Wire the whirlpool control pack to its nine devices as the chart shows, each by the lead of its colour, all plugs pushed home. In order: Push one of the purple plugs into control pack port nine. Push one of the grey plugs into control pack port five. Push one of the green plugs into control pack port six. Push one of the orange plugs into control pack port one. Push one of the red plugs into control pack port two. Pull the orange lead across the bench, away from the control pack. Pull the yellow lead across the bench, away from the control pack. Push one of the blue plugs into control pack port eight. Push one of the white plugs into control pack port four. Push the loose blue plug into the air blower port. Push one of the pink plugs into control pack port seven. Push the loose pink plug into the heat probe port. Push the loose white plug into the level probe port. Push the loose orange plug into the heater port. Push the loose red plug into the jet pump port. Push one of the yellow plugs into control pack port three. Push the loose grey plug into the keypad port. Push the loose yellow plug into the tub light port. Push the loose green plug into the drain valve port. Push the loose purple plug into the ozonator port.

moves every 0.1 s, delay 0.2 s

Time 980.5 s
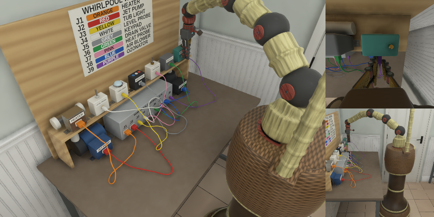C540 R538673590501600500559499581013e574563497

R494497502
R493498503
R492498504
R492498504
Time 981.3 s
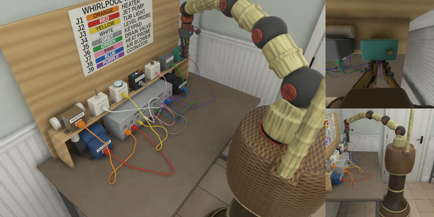C540 R536672591502600499559499581013e572568499

R501499497
R502499496
R502499496
hold
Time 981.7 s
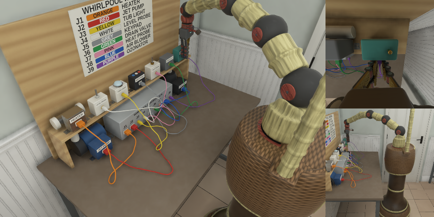C540 R536673591501600501559499581013e573566498

hold
R502499496500500500511
hold
hold
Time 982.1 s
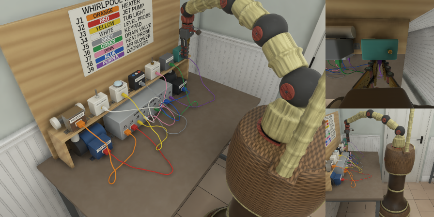C540 R536673591501600501559499581013e573564498

hold
hold
hold
hold
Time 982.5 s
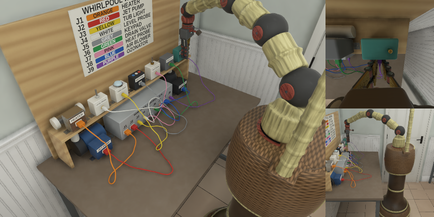C540 R537673590501600501559499581023e573564498

hold
R499494499
R500486499500499500500
R506480494
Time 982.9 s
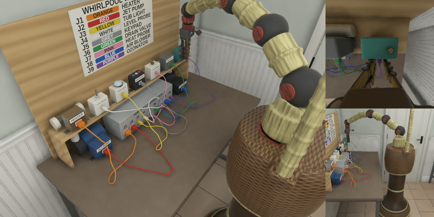C540 R537673591501600501559499581024e573564498

R517479485
R530480474
R542482466
R550484459
